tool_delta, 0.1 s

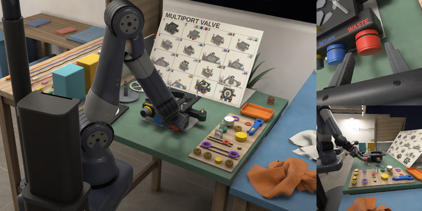R 96 795 1329, 20 70 69, 83 26 -50, 54. Base. Camera 870, 2 48 88, 100 -4 0

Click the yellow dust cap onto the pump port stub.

R501500493500500500500 B500500500
